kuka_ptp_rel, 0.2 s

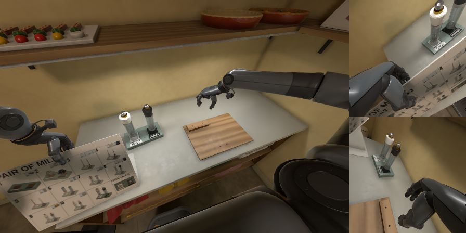R joints 66 95 -76 109 112 -39 -25, 566 -333 236, 1 0 -100, 71 70 0, 50, tips 17 14 124, 27 80 125, 6 80 124, -13 40 67. L joints 53 102 -62 109 -84 70 -150, 431 332 243, -50 -7 -87, -86 -12 50, 36, tips 17 -20 124, 26 -73 125, 6 -73 125, -15 -73 121. Torso joints 779. Base. Head -16 47. Camera 127 -22 684, 66 -19 -73, -28 -96 0

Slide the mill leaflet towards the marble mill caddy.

R: GRIP(49.8)
L: GRIP(25.0)
L: SET_thumb({thumb_x -0.1, thumb_y -2.6, thumb_z 0.0})
L: SET_index({index_x -0.6, index_y 3.0, index_z 0.0})
L: SET_middle({middle_x 0.0, middle_y 2.5, middle_z 0.0})
L: SET_ring({ring_x 0.2, ring_y 2.4, ring_z 0.0})
